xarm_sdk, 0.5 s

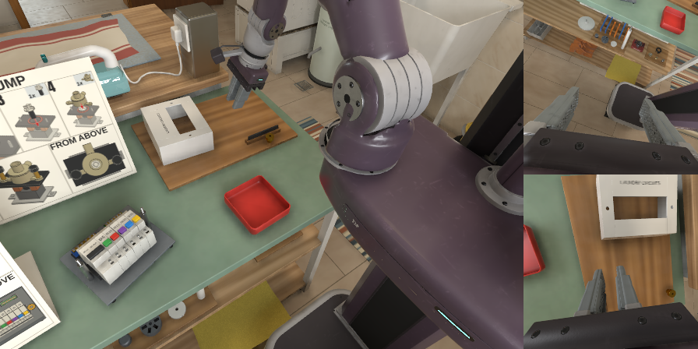R 56 -574 969, 22 -22 -95, -1 -98 22, 20. L 313 208 1030, 9 -63 -77, -98 -20 6, 94. Base. Camera 430 30 1489, -41 -52 -75, -82 57 5
right.set_servo_cartesian([55.8, -573.5, 968.5, 166.9, -12.3, 2.1])
right.set_gripper_position(182)
left.set_servo_cartesian([313.3, 208.3, 1030.2, 175.9, -39.3, -75.7])
left.set_gripper_position(850)
base.move(0.0, 0.0, 0.0)

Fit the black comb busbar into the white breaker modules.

right.set_servo_cartesian([7.5, -562.3, 929.5, 176.8, -3.1, -2.0])
left.set_servo_cartesian([313.6, 207.8, 1030.3, 175.9, -39.3, -75.7])
